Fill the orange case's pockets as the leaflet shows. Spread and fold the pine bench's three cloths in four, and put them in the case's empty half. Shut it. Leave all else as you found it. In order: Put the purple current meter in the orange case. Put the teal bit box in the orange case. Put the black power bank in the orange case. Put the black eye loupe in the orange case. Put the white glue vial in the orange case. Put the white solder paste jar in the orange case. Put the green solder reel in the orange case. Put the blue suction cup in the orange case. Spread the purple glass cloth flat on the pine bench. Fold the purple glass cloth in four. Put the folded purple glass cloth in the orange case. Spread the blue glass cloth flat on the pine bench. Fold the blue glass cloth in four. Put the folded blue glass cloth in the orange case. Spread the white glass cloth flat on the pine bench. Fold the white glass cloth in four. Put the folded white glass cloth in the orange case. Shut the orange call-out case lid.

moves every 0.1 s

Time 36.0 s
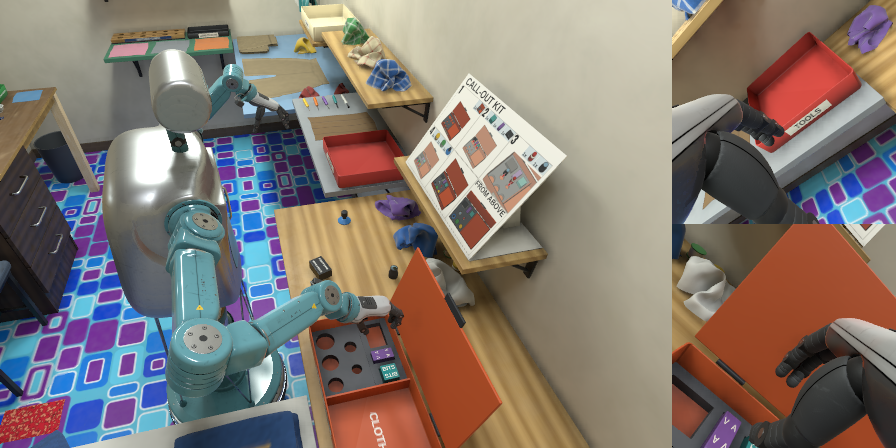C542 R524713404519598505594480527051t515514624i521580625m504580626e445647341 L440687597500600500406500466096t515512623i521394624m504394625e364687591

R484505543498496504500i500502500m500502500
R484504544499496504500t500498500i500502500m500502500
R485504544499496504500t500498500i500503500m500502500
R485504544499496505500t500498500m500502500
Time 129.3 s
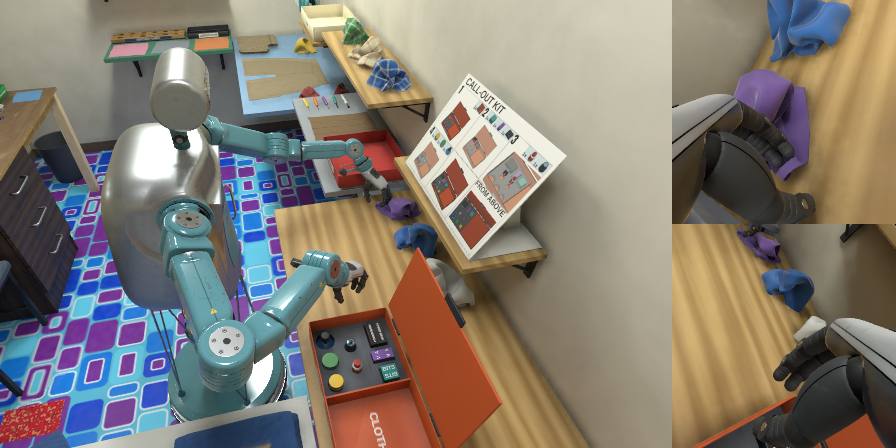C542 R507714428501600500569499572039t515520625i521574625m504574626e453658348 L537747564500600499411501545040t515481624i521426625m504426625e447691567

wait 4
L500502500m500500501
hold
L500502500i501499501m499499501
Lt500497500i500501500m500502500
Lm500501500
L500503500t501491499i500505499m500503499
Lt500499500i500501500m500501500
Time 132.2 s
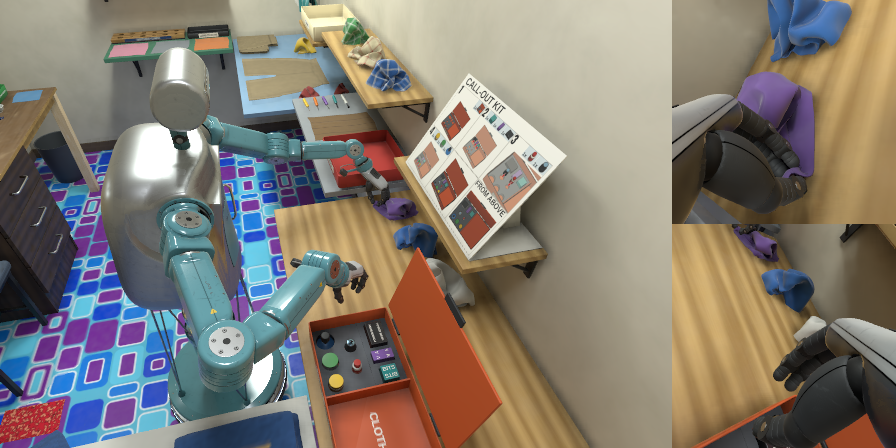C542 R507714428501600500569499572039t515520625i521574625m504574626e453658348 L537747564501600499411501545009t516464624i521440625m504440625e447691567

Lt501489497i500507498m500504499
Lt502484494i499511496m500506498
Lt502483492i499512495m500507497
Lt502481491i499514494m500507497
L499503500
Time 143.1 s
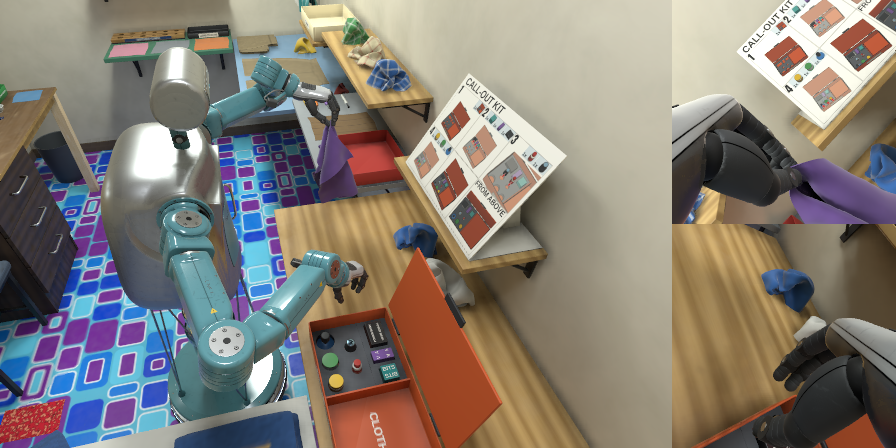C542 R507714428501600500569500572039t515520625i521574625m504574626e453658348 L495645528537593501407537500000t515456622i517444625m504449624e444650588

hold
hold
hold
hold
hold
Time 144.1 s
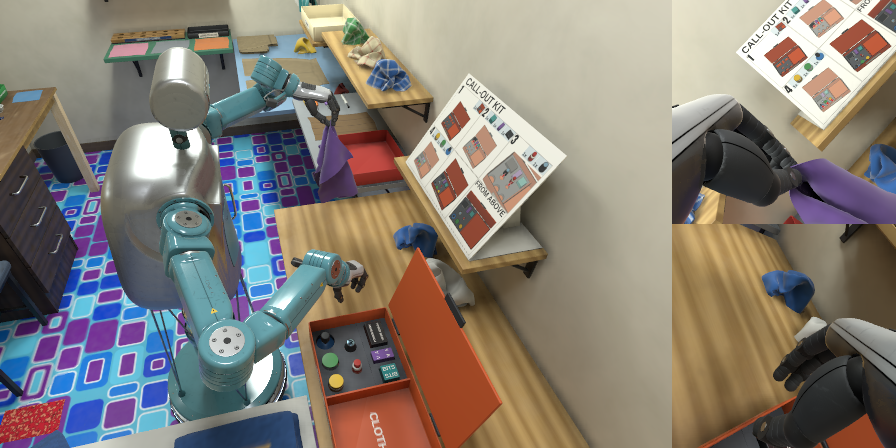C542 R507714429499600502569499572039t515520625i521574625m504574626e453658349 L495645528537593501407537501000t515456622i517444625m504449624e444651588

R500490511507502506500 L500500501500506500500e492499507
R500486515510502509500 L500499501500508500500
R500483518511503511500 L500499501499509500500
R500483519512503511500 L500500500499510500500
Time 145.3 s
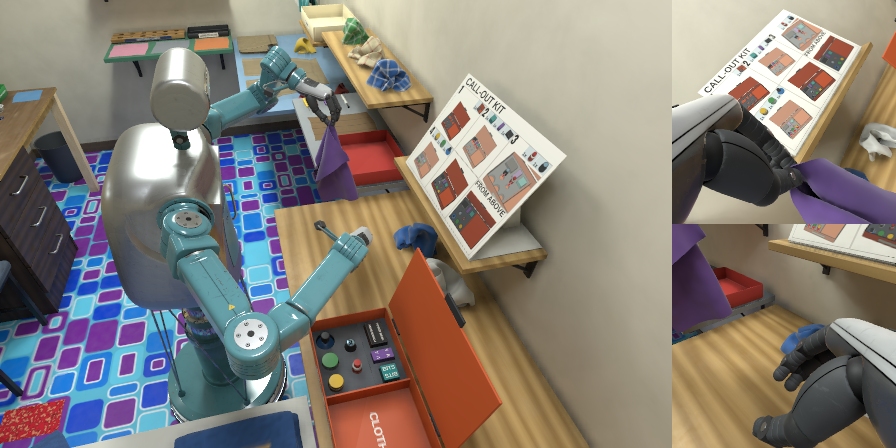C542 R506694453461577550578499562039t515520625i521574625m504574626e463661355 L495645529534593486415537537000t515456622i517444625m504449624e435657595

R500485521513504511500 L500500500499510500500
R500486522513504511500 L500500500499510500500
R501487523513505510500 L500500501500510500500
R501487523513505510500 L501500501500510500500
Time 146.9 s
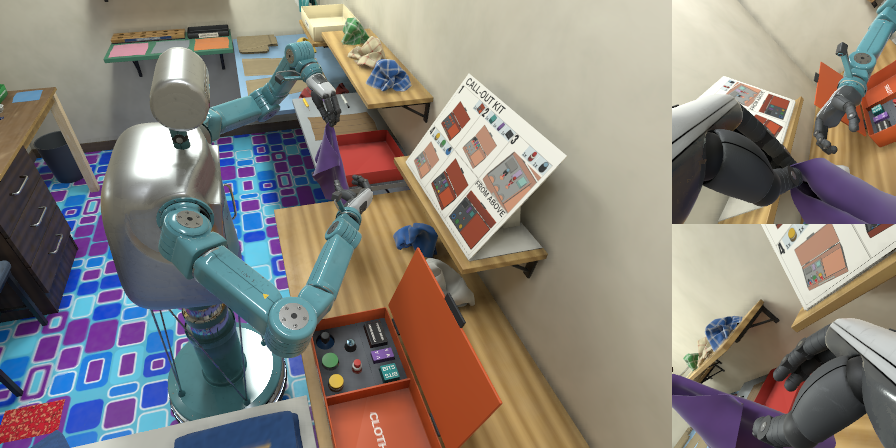C542 R507671492458501591590509542039t515520625i521574625m504574626e477671371 L495645529522593470446537575000t516456622i517444625m504449624e436662593

R500498503502501502500
R500499501 L500500500500501500500
hold
hold
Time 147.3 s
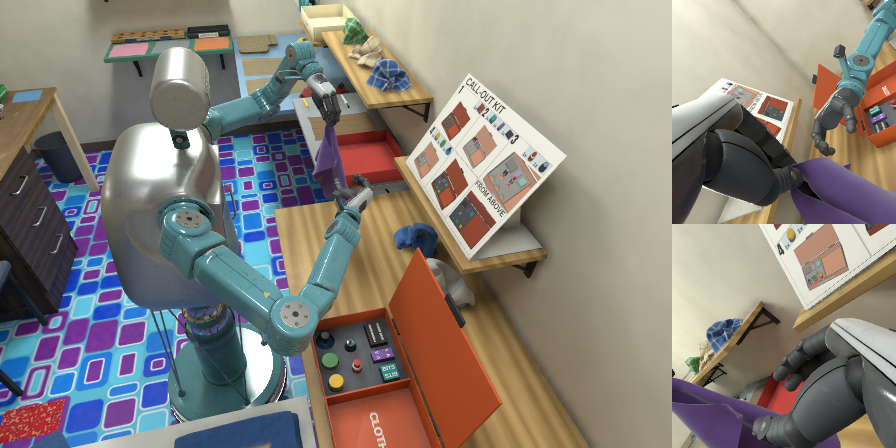C542 R507670492459500591591510541039t515520625i521574625m504574626e478671372 L495645529522593470446537576000t516456622i517444625m504449624e437662593

hold
hold
hold
hold
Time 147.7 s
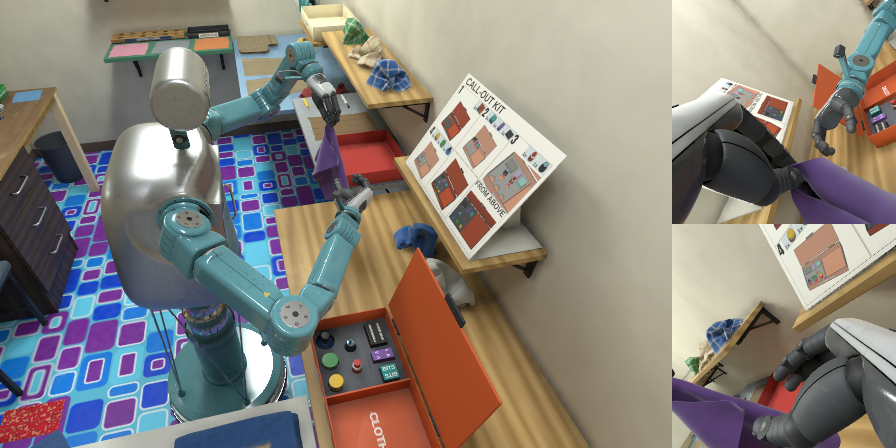C542 R507671492459500591591510541039t515520625i521574625m504574626e478671372 L495645529522593470446537576000t516456622i517444625m504449624e437662593

hold
hold
hold
hold
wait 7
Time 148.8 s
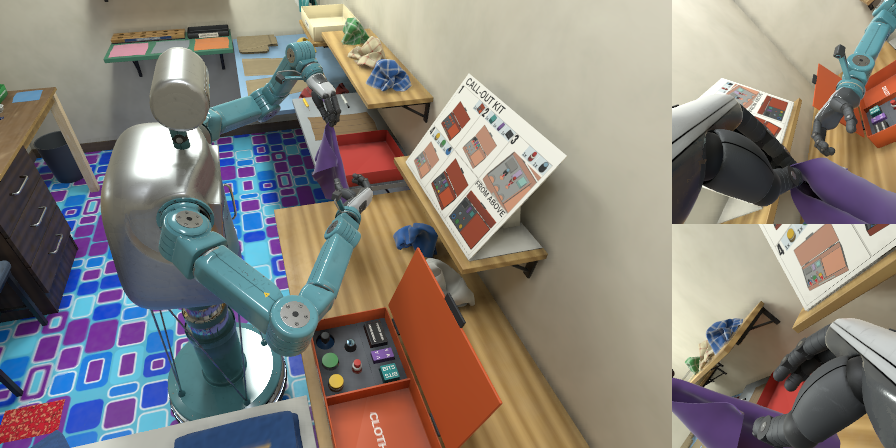C542 R507671492459500591591510541039t515520625i521574625m504574626e478670372 L495645529522593470446537576000t516456622i517444625m504449624e437662593

hold
hold
hold
hold
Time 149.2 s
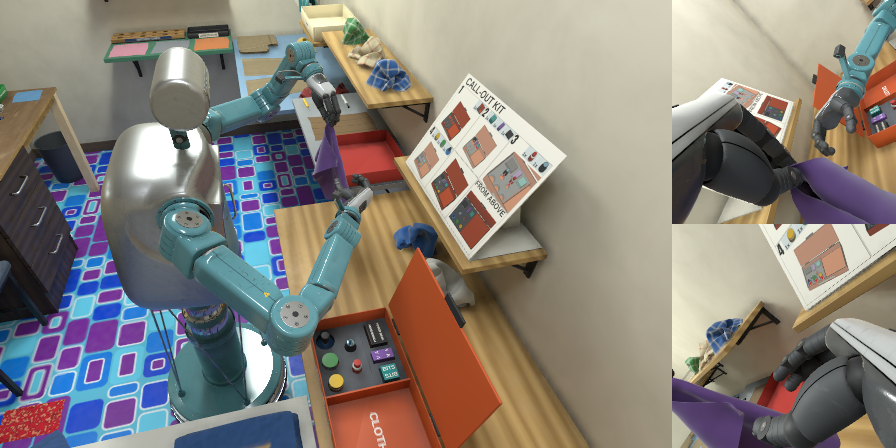C542 R507671492459500591591510541039t515520625i521574625m504574626e478670372 L495645529522593470446537576000t516456622i517444625m504449624e437662593

hold
hold
hold
hold
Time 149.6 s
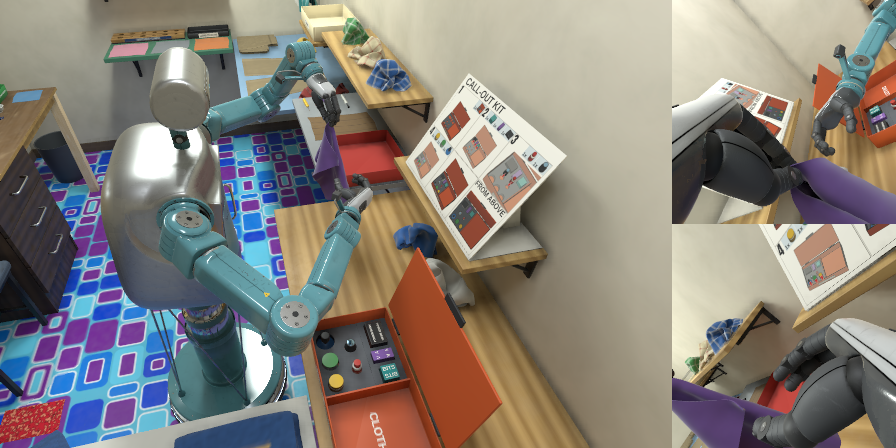C542 R507671492459500591591510541039t515520625i521574625m504574626e478670372 L495645529522593470446537576000t516456622i517444625m504449624e437662593

R499500504501500499500
R498500508503501499500t500501500i500499500m500499500
R496501516505502498500
R494500522506502498500t500502500
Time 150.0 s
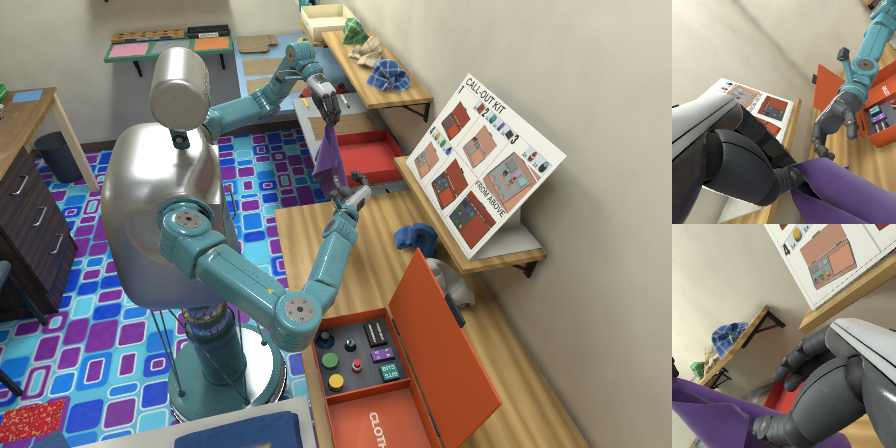C542 R506670497460496592591506540038t515520625i521573625m504573626e479671375 L495645529522593470446537576000t516456622i517444625m504449624e437662593

R493500525507502498500i500499500m500499500
R492500526507502497500i500498500m500498500
R492500523505502498500
R493499520t500501500i500498500m500498500
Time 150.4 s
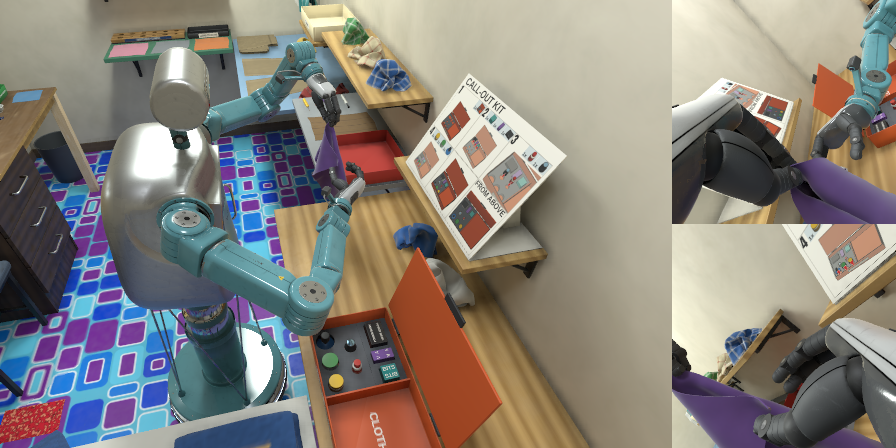C542 R503670507462490592592500538035t515522625i521572625m504572626e485670383 L495645529522593470446537576000t516456622i517444625m504449624e437662593

R494498517
R495498515
R496499510
R497499506
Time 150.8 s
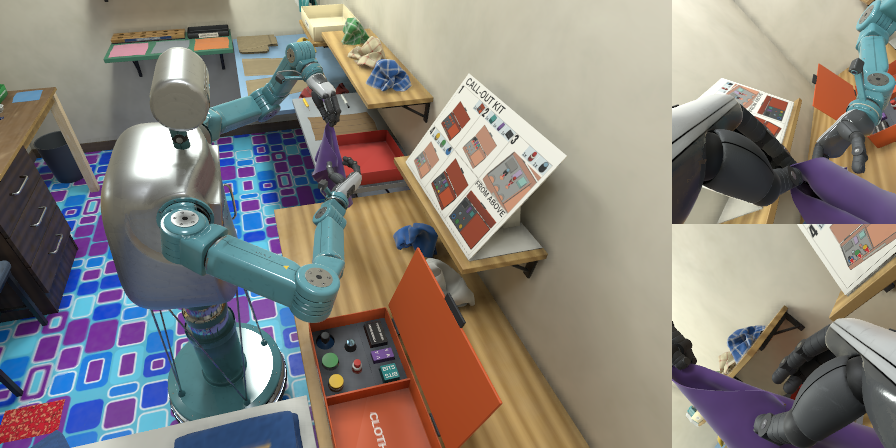C542 R501669512462490592593500538033t515522625i521571625m504571625e488667389 L495645529522593470446537576000t516456622i517444625m504449624e437662593

R498500503
hold
R500500500
Rt500504500i500497500m500497500
Rt500506500i500495500m500495500
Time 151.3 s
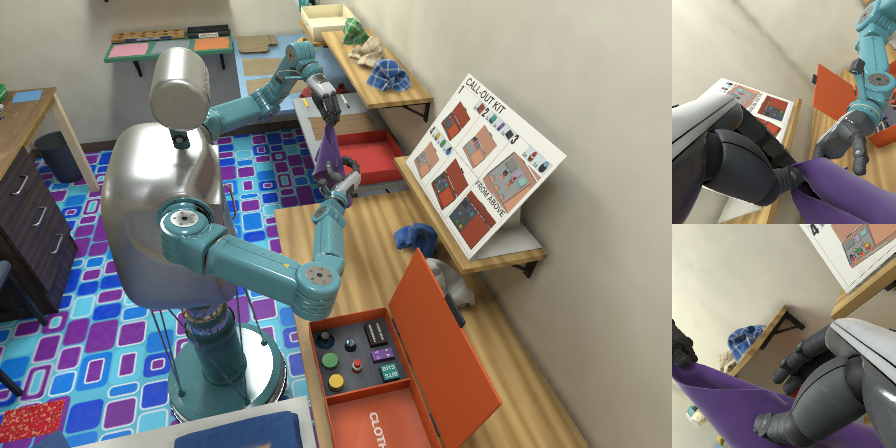C542 R501669513462490592593500538032t515523625i521570625m504570626e488666390 L495645529522593470446537576000t516456622i517444625m504449624e437662593

Rt500506500i500495500m500495500
Rt500506500i500495500m500495500
Rt500506500i500495500m500495500
Rt500506500i500495500m500494500
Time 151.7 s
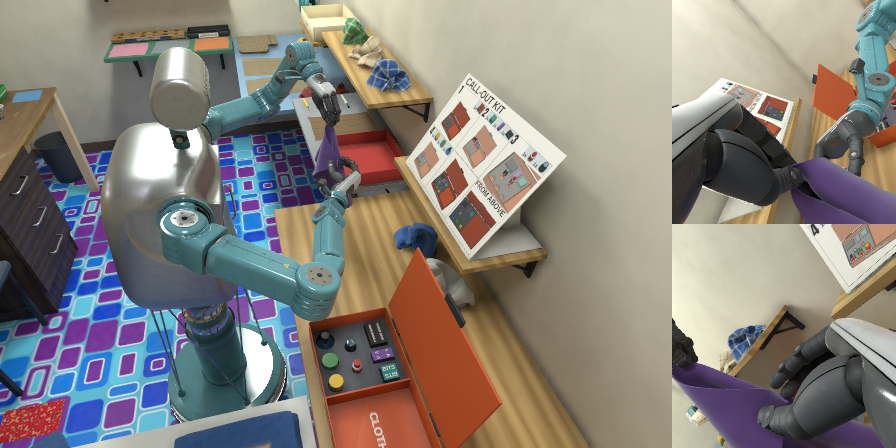C542 R501669513462490592593500538018t515531625i521564625m504564626e488666390 L495645529522593470446537576000t516456622i517444625m504449624e437662593

Rt500506500i500495500m500494500
Rt500506500i500495500m500494500
Rt500506500i500495500m500494500
Rt500506500i500494500m500494500
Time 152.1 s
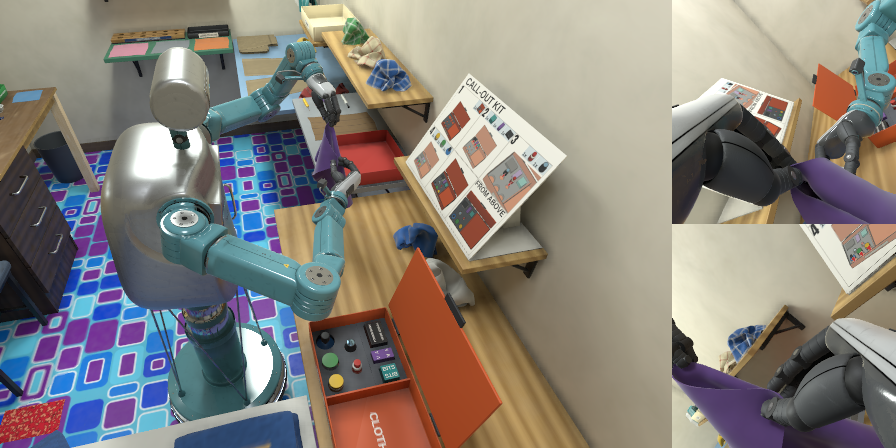C542 R501669513462490592593500538004t515538625i521557626m504556626e488666390 L495645529522593470446537576000t516456622i517444625m504449624e437662593

Rt500506500i500494500m500494500
Rt500507499i500494499m500494499
Ri500493499m500494499
Ri500493498
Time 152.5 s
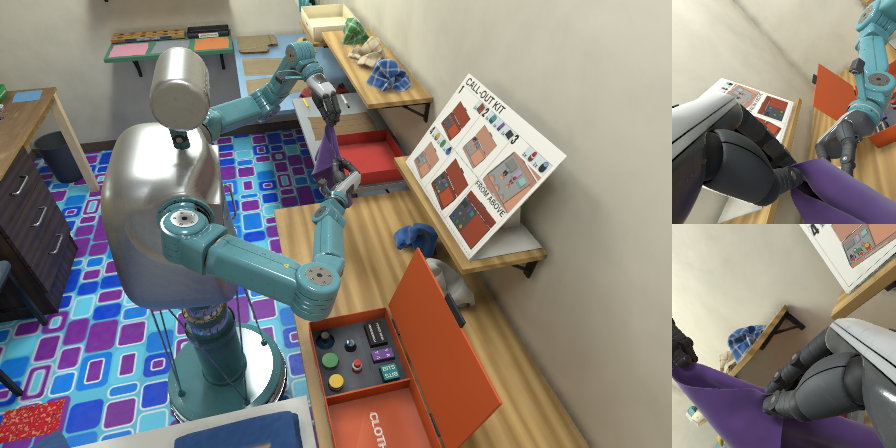C542 R501669513462490592593500538000t515541626i521553626m504550626e488666390 L495645529522593470446537576000t516456622i517444625m504449624e437662593

Rt500507497i499495498m500498498
Rt501519493i498488495m500494497
Rt503529488i498482492m501491495
Rt503531486i498480491m501490495
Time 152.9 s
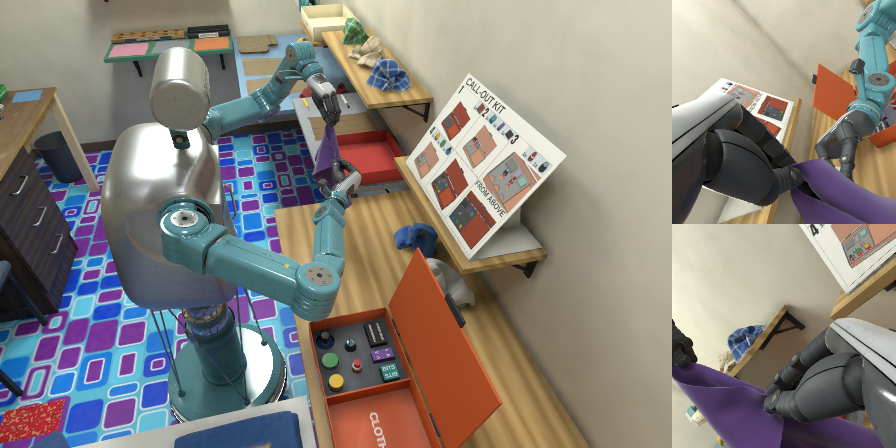C542 R500669513462490592592500538000t515542625i520552626m504548625e488666390 L495645529522593470446537576000t516456622i517444625m504449624e437662593

Ri499480490
Rt503531485
Ri498479490
hold
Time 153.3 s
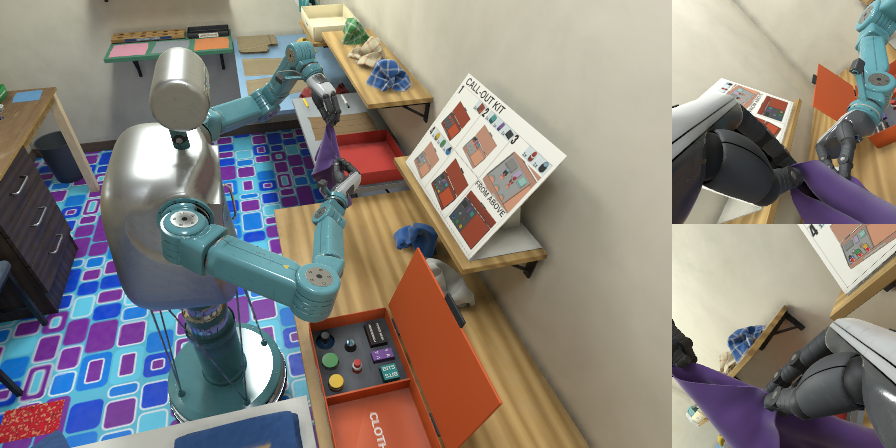C542 R501670513462490592593500538000t516545625i522553626m504544623e488666390 L495645528522593470446537576000t516456622i517444625m504449624e437662593

hold
hold
hold
hold
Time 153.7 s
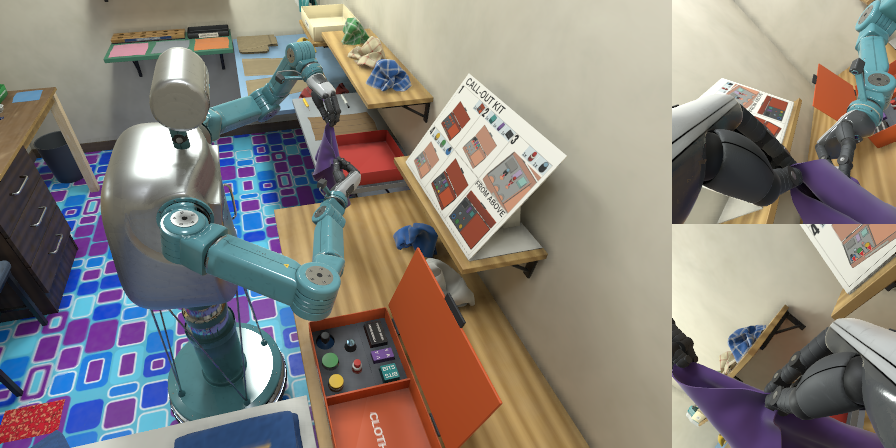C542 R501669513462490592593500538000t516545624i521553626m504545623e488666390 L495645529522593470446537576000t516456622i517444625m504449624e437662593

hold
hold
hold
hold
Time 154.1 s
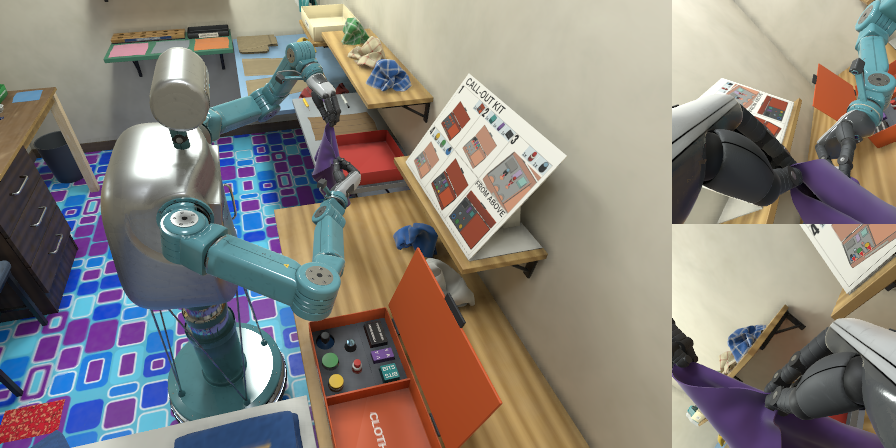C542 R501669513462490592593500538000t516545624i521553626m504545623e488666390 L495645529522593470446537576000t516456622i517444625m504449624e437662593

hold
hold
hold
hold
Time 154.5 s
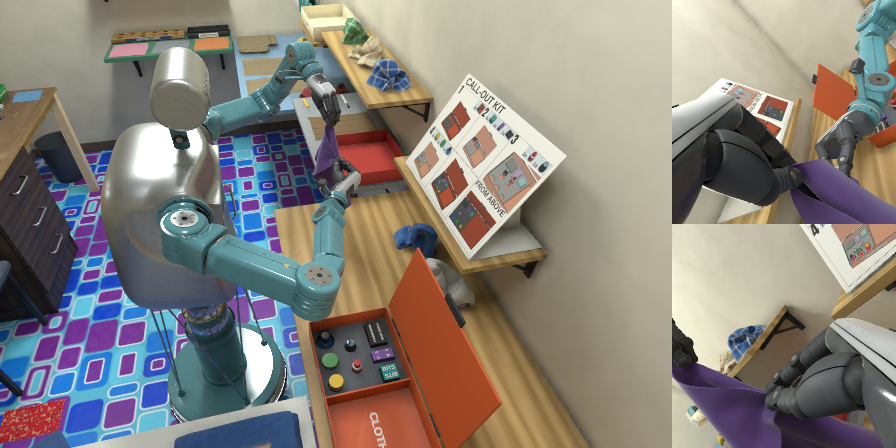C542 R501669513462490592593500538000t516545624i521553626m504545623e488666390 L495645529522593470446537576000t516456622i517444625m504449624e437662593

hold
hold
hold
hold
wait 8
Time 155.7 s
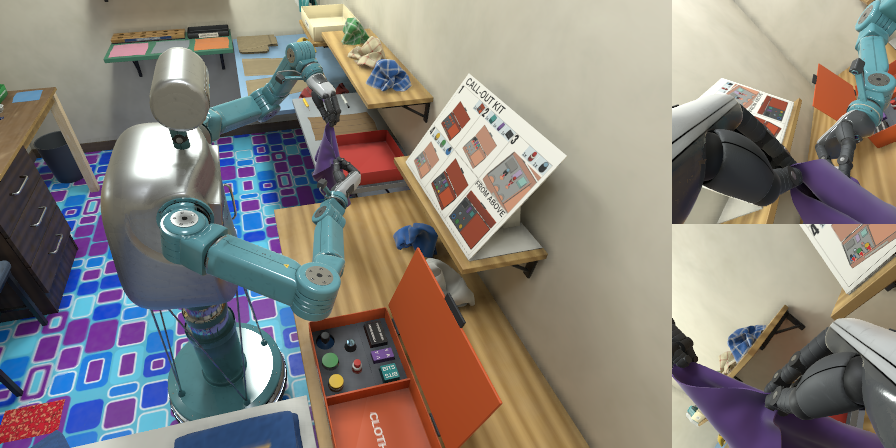C542 R501669513462490592593500538000t516545624i521553626m504545623e488666390 L495645529522593470446537576000t516456622i517444625m504449624e437662593

R500499500499500500500
R500497500
R500493499498500499500 L500499501t501485493i503515494m500502498
R501492498496500498500 Lt500498499i503507498m500497500
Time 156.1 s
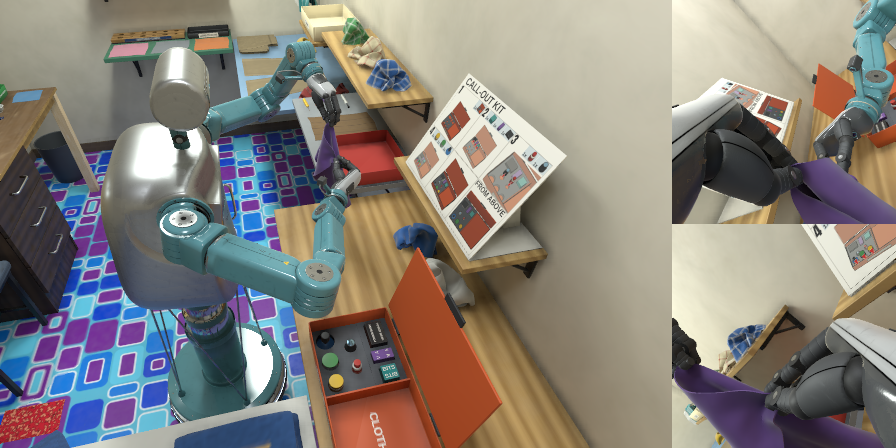C542 R501668513462492592593500538000t516545624i521553626m504545623e489664390 L495645529522593470446537576000t517456622i519444625m504449624e437662593

R501490498496500498500 L500498501t499510501i503496500m500490501
R500490498496500498500 L499499502500499501500t498509502i502498500m500493502
R500490499495500498500 L498501508497498505500t498515502i502491501m500490502
R501489499495500498500 L497505516494497510500t499507501i501496501m500496501
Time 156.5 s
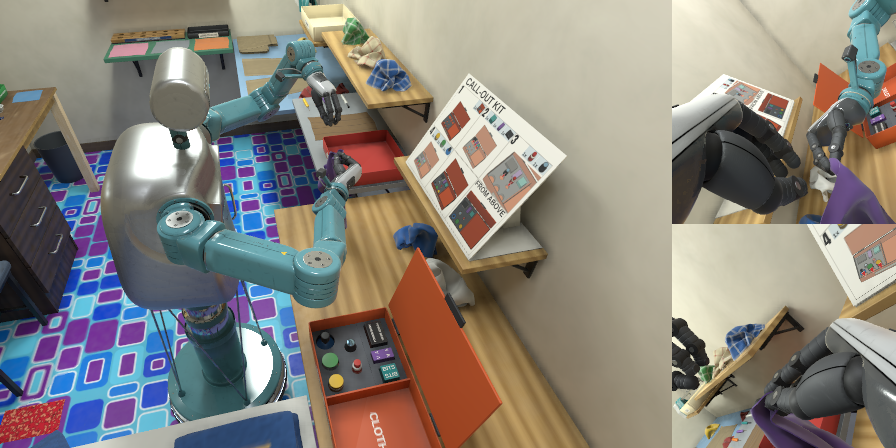C542 R501664512462500593593500538000t516545624i521553626m504545623e489654389 L494645531518593468443536574015t515468624i522439625m504439626e436662593

R500489499495500498500 L497507521491496513500t500507500i500493500m500493500
R500489498496500498500 L496507521491496514500t500501500i499499500m500499500
R500490497496500498500 L496508521491496515500t500505500i499494500m500494500
R501490496495501498500 L497510520491496515500t500502500i500498500m500498500
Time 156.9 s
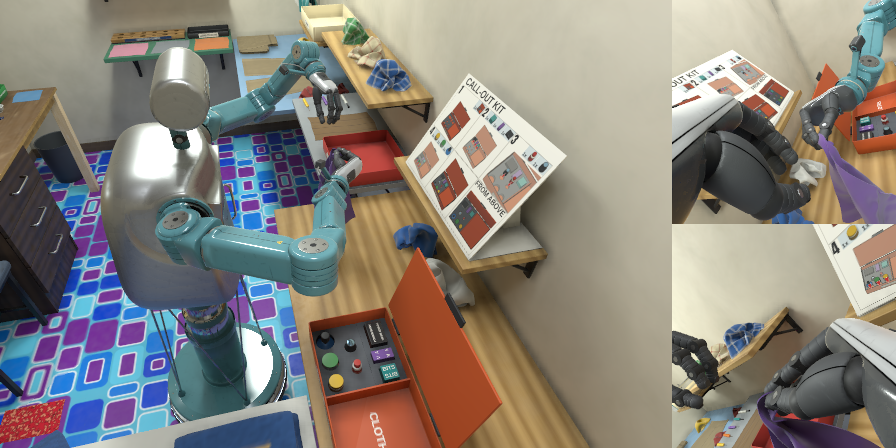C542 R501660511462506592593500538000t516545624i521553626m504545623e489645389 L492648539501590457432533566024t515473624i521434626m504434626e432665596

R501488496494501497500 L497512518491495515500t500506500i500493500m500494500
R500487495492500496500 L497514515491495514500t500502500i500499500m500499500
R500487494491500495500e489459501 L498516512490495513500t500505500i500495500m500495500
R500487492491501495500e485455501 L498518510489493511500t500502500i500499500m500498500
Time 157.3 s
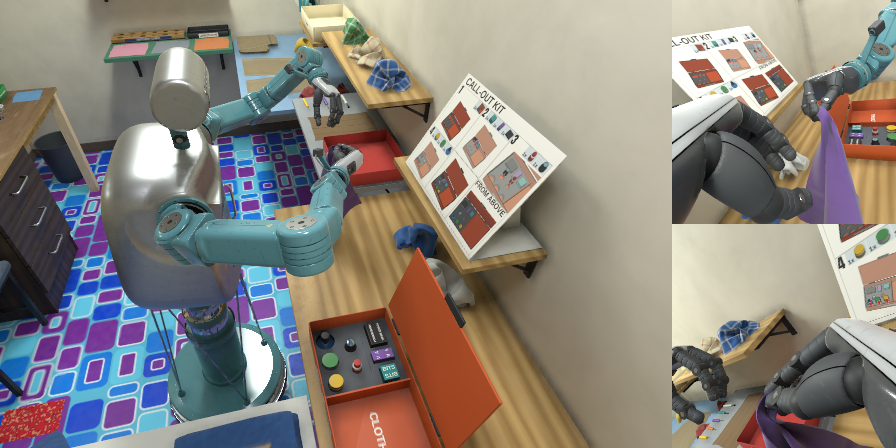C542 R501655509464519591593498537000t516546624i521553626m504545623e486631388 L491654545488582444422527556033t515477624i521430626m504429626e427668598

R501487492491502494500e483456502 L498520508488492509500t500503500i500497500m500497500e477514508
R501487492491501494500e481459502 L498521506488491507500
R500487492490501494500e479461503 L499524504488490507500
R501487491490501494500e477463504 L500526502487490507500t500501500i500499500m500499500
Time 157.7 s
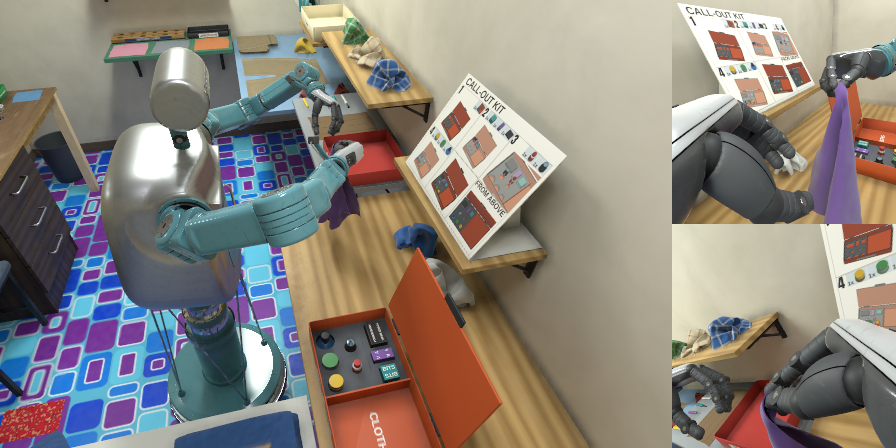C542 R502650505468533589593495535000t516546624i521553626m504545624e478614389 L490663547488569429412526540036t515479624i521428626m504427626e417675601

R500488491490501494500e476466504 L500526500487491507500
R501487492491501495500e476469505 L499527500487491508500
R500487492491501495500e476472505 L499527500488491508500
R500487492490501494500e476475505 L499527500487490507500t500501500i500499500
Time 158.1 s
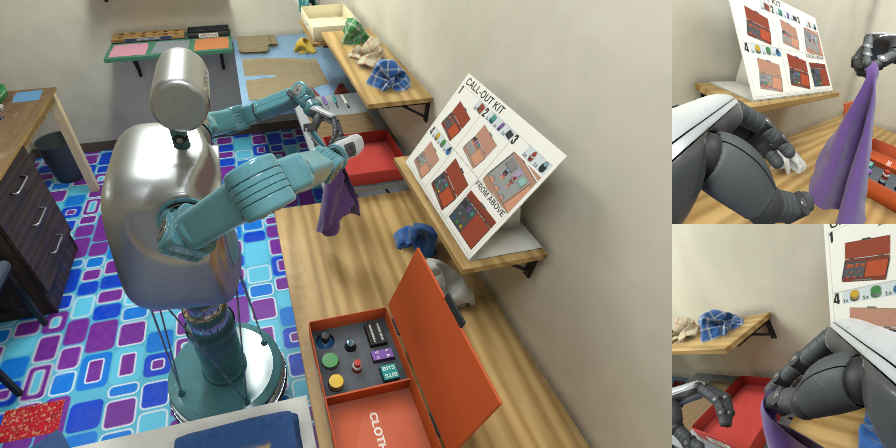C542 R502646501472547584593493535000t516546624i521553626m504545624e468601390 L490673546492554416405522523037t515479624i521427626m504427626e407681601

R500488492490501494500e477478504 L499527500487490507500
R501488492491501494500e478481504 L499528499487491508500m500499500
R501488492491501494500 L499528499487491508500
R501487492491501494500 L499527499487491507500
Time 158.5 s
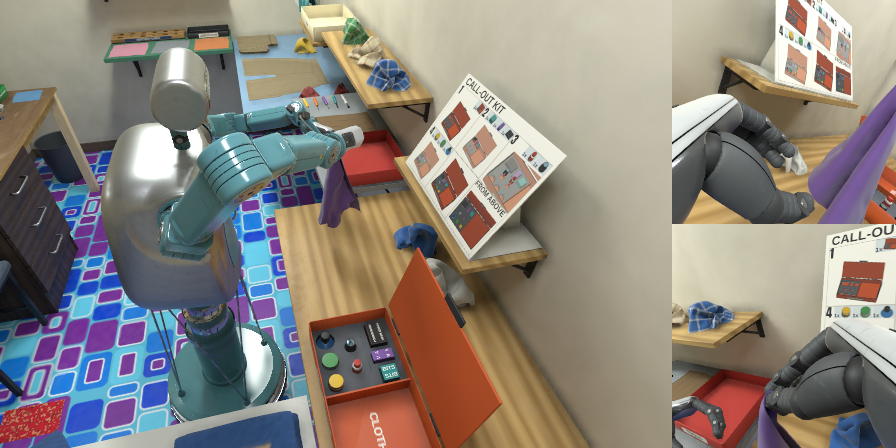C542 R503641497478560577593489535000t516546624i521554626m504546624e459593392 L490684546499536407401514506039t515480624i521426626m504426626e398687600

R500487492490501495500 L499527499488491507500
R500488492490501495500e486492499 L499527499488491507500t501501500
R500489493492501495500 L499525499489491507500
R501491494493501495500 L499521499490492506500
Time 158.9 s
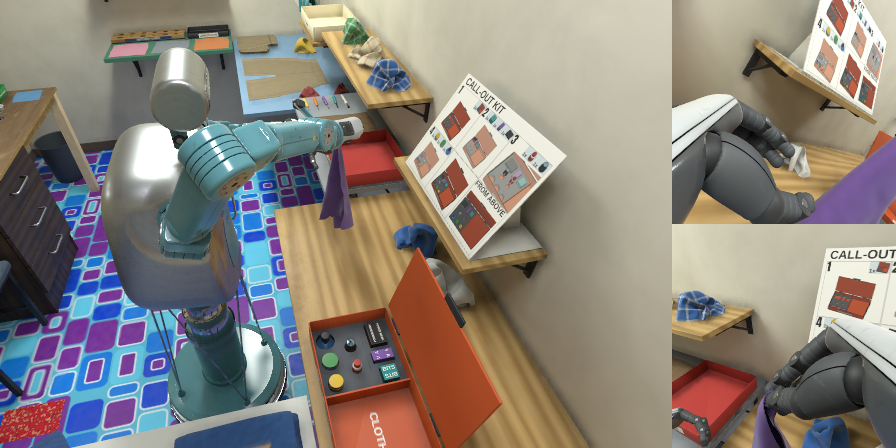C542 R503637494484570569593487535000t516546624i521554626m504546624e453589392 L490694545509520402400504492039t515480624i521426626m504426626e391693597

R500493496495500497500 L499515499493495504500
R500496498496500498500e500501497 L499510499496497503500
R501498499e501501498
hold
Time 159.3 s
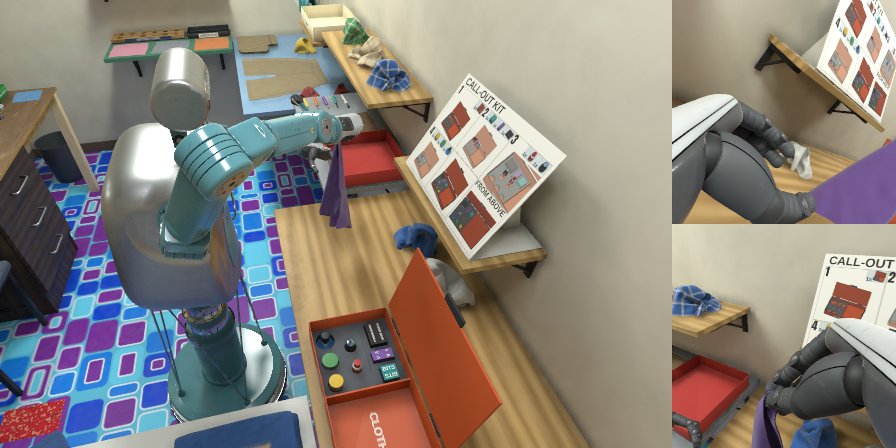C542 R503635493486574566593486535000t516546624i521554626m504546624e452589391 L490697545512515402401500488040t515480624i521426626m504426626e388696595

L500500500500500500500
R499500500
hold
hold
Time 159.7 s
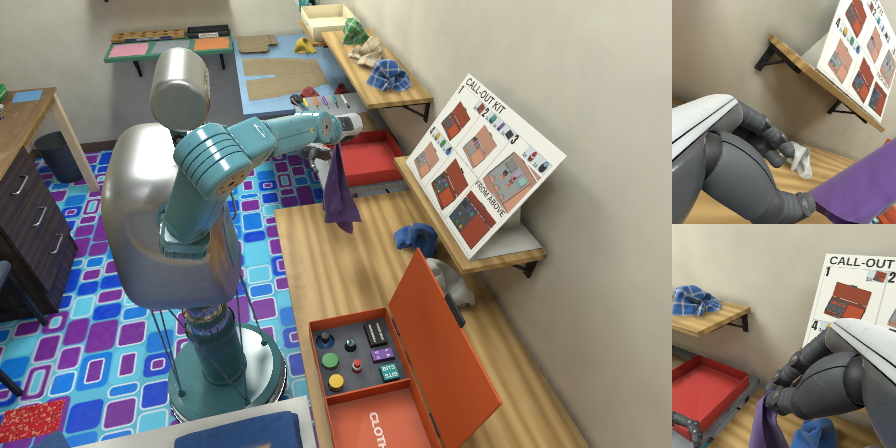C542 R503635493486574566593486535000t516546624i521554626m504546624e452589391 L490697545512515402401500488040t515480624i521426626m504426626e388696595

hold
hold
hold
hold
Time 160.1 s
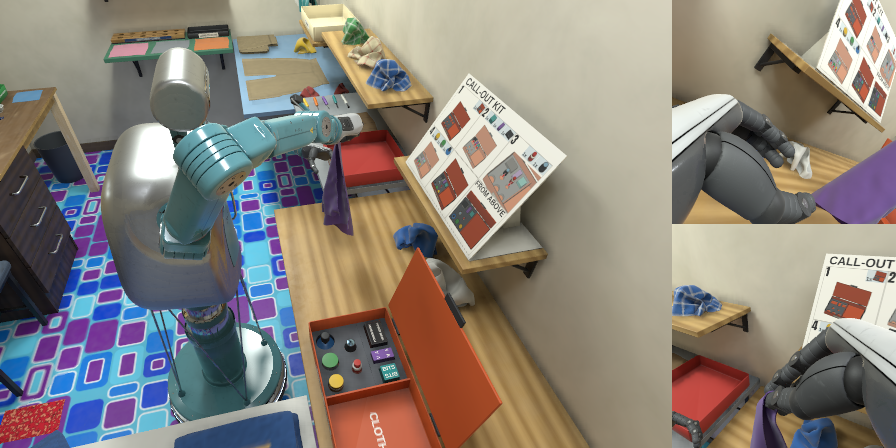C542 R503635493486574566593486535000t516546624i521554626m504546624e451589391 L490697545512515402401500488040t515480624i521426626m504426626e388696595

hold
hold
hold
hold
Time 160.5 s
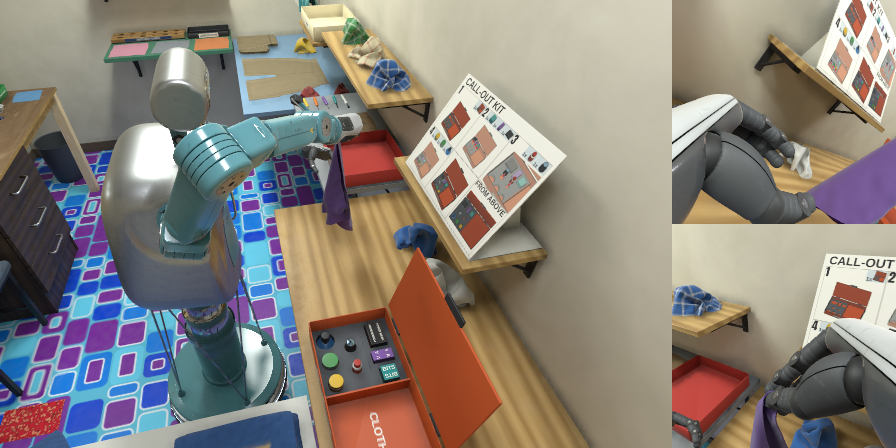C542 R503635493486574566593486535000t516546624i521554626m504546624e452589391 L490697545512515402401500488040t515480624i521426626m504426626e388696595

hold
hold
hold
hold
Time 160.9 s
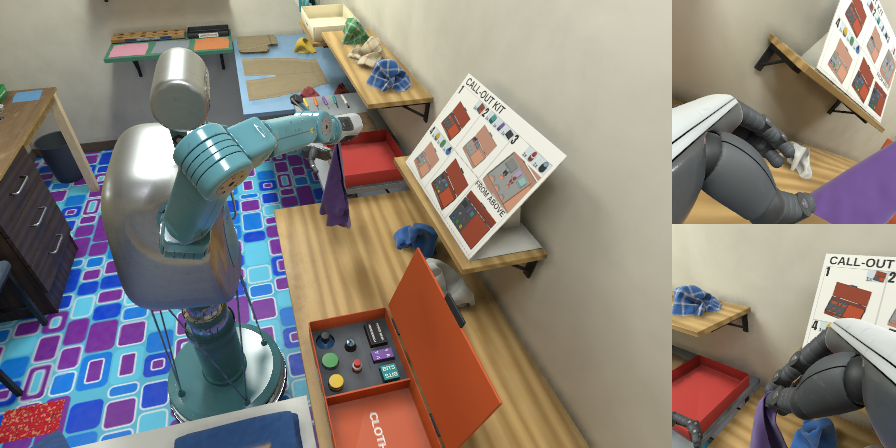C542 R503635493486574566593486535000t516546624i521554626m504546624e452589391 L490697545512515402401500488040t515480624i521426626m504426626e388696595

hold
hold
hold
hold
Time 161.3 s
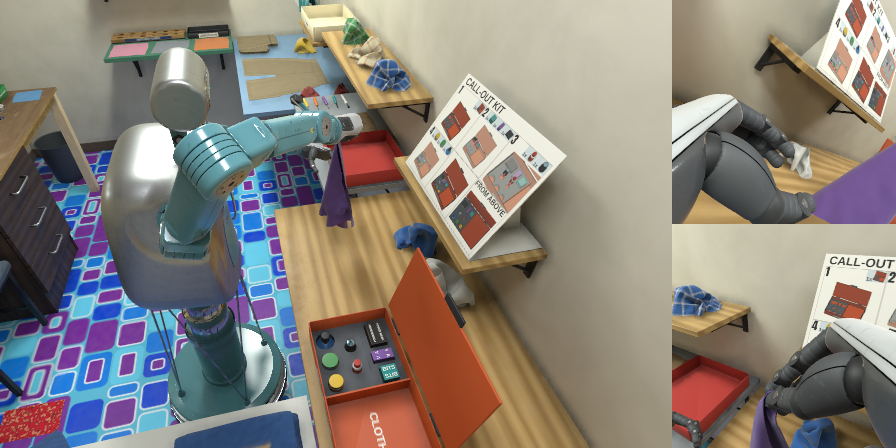C542 R503635493486574566593486535000t516546624i521554626m504546624e452589391 L490697545512515402401500488040t515480624i521426626m504426626e388696595

hold
hold
hold
hold
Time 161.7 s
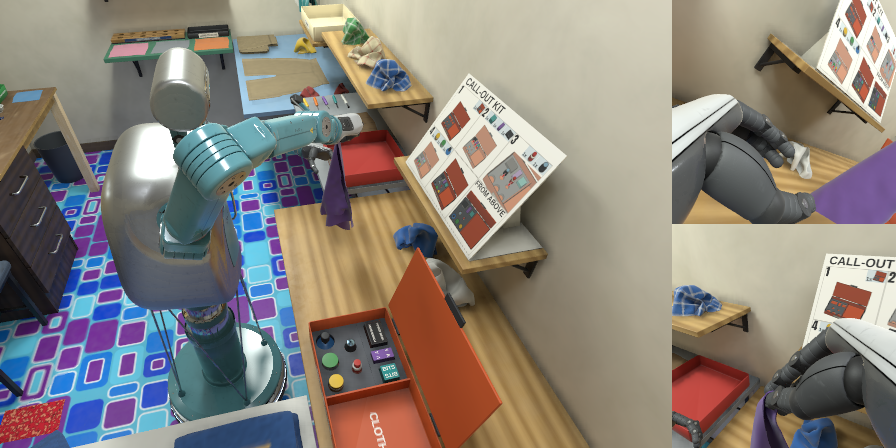C542 R503635493486574566593486535000t516546624i521554626m504546624e452589391 L490697545512515402401500488040t515480624i521426626m504426626e388696595

hold
hold
hold
hold
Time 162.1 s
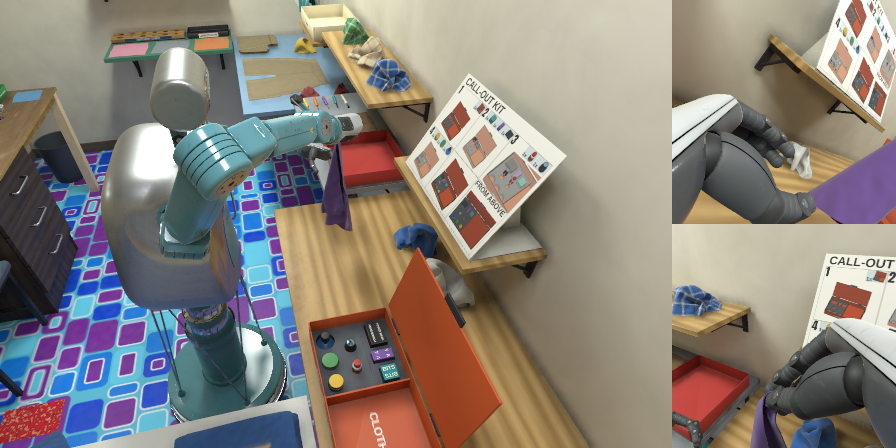C542 R503635493486574566593486535000t516546624i521554626m504546624e452589391 L490697545512515402401500488040t515480624i521426626m504426626e388696595

hold
hold
hold
hold
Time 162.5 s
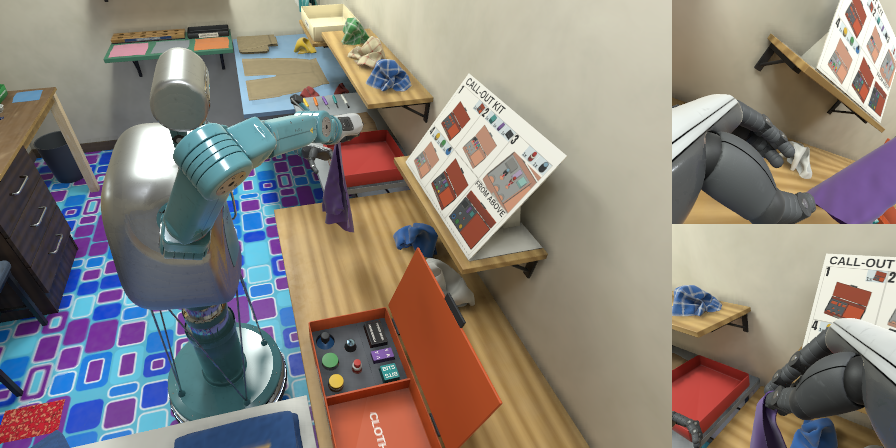C542 R503635493486574566593486535000t516546624i521554626m504546624e452589391 L490697545512515402401500488040t515480624i521426626m504426626e388696595

hold
hold
hold
hold
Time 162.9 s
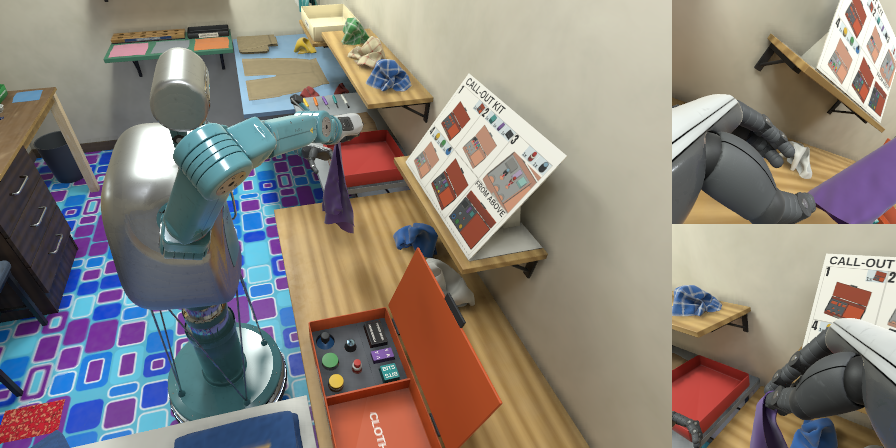C542 R503635493486574566593486535000t516546624i521554626m504546624e452589391 L490697545512515402401500488040t515480624i521426626m504426626e388696595

hold
hold
hold
hold
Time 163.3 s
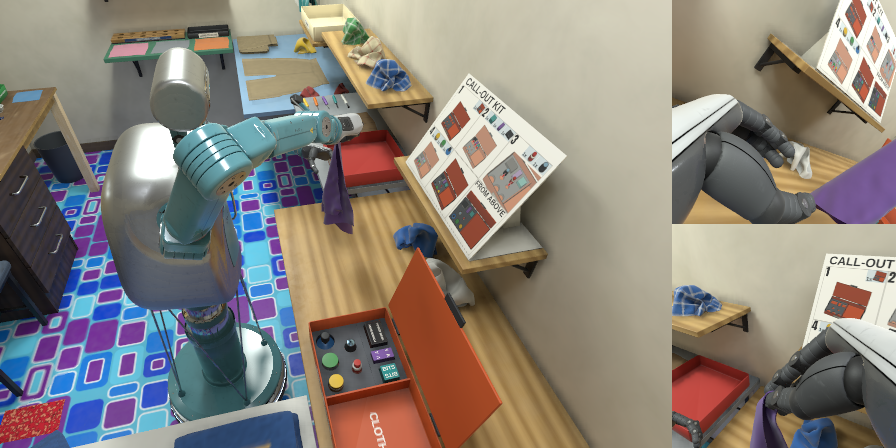C542 R503635493486574566593486535000t516546624i521554626m504546624e452589391 L490697545512515402401500488040t515480624i521426626m504426626e388696595

hold
hold
hold
hold
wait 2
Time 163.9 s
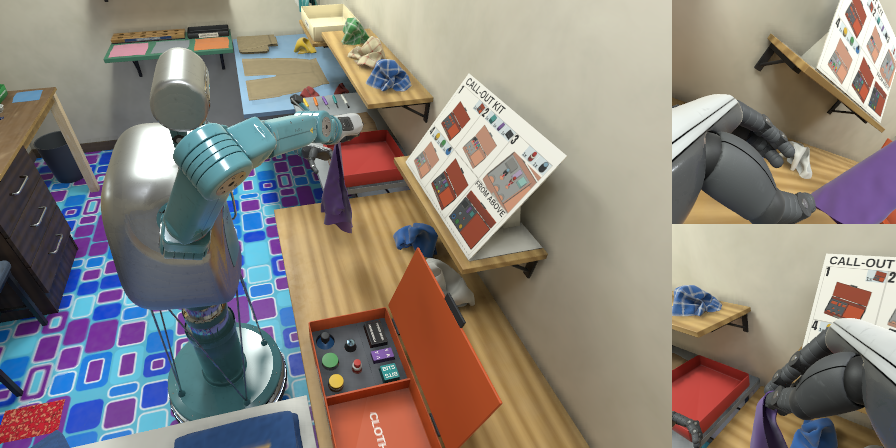C542 R503635493486574566593486535000t516546624i521554626m504546624e452589391 L490697545512515402401500488040t515480624i521426626m504426626e388696595

hold
hold
hold
hold
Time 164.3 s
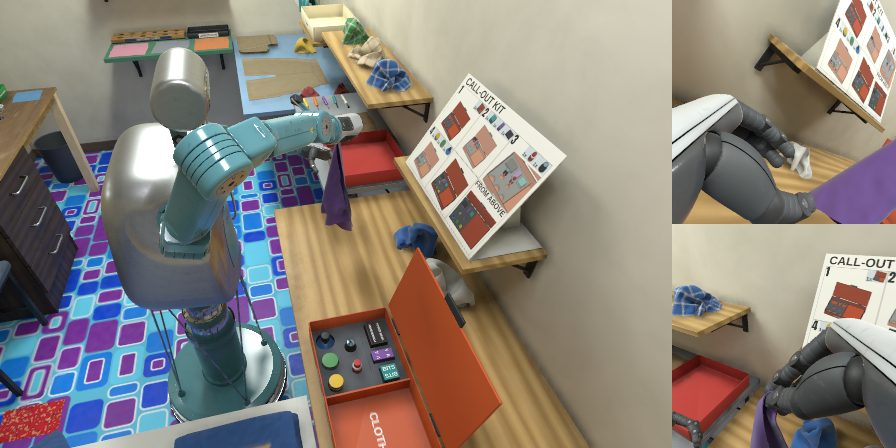C542 R503635493486574566593486535000t516546624i521554626m504546624e452589391 L490697545512515402401500488040t515480624i521426626m504426626e388696595

hold
hold
hold
hold
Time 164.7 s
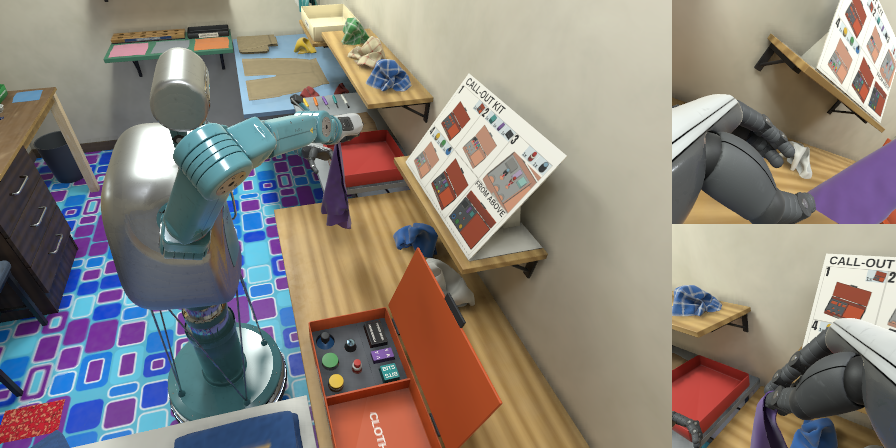C542 R503635493486574566593486535000t516546624i521554626m504546624e452589391 L490697545512515402401500488040t515480624i521426626m504426626e388696595

hold
hold
hold
hold
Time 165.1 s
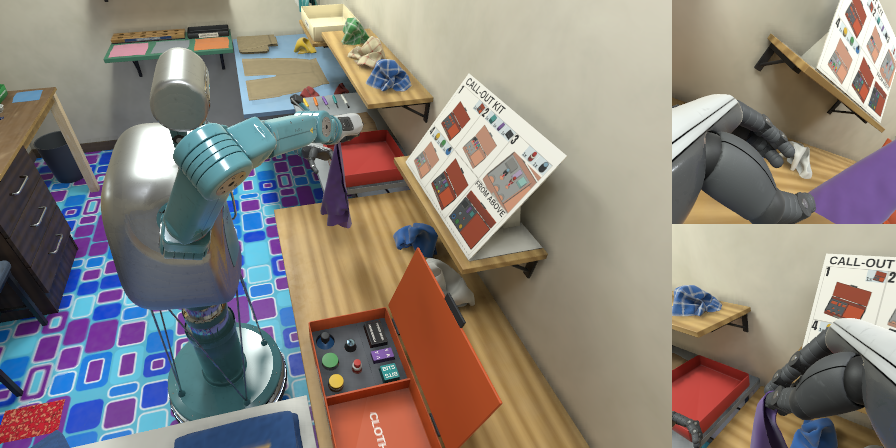C542 R503635493486574566593486535000t516546624i521554626m504546624e452589391 L490697545512515402401500488040t515480624i521426626m504426626e388696595

hold
hold
hold
hold
hold
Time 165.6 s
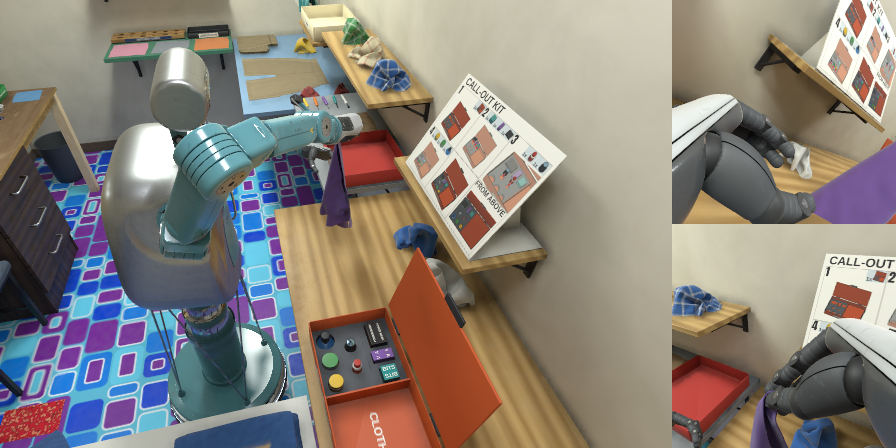C542 R503635493486574566593486535000t516546624i521554626m504546624e452589391 L490697545512515402401500488040t515480624i521426626m504426626e388696595

hold
hold
hold
hold
